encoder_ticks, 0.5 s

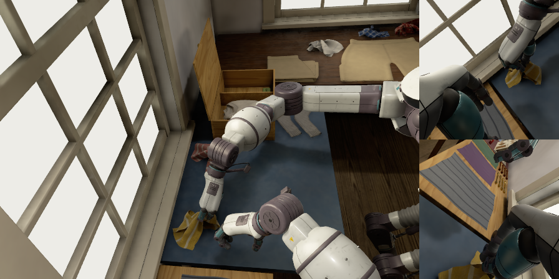R joints 118 15 -79 79 78 -57 -23, 858 182 128, 31 -5 -95, 16 99 0, 0, tips 20 48 153, 31 60 154, 6 62 154. L joints 120 72 -71 116 75 -73 35, 717 342 225, 0 0 -100, -99 17 0, 61, tips 21 -17 153, 30 -99 155, 6 -98 155. Torso joints 312. Base. Camera 633 882 1156, 18 -72 -67, -98 -14 -11
3394,2217,1145,2948,2941,1398,1789,0,20,48,153,31,60,154,6,62,154,3418,2865,1241,3362,2897,1213,2446,61,21,-17,153,30,-99,155,6,-98,155,312,0,0,2048

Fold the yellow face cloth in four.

3399,2216,1147,2946,2945,1387,1795,0,25,76,142,29,43,146,7,54,149,3418,2865,1241,3363,2897,1214,2446,62,21,-17,153,30,-99,155,6,-98,155,312,0,0,2048
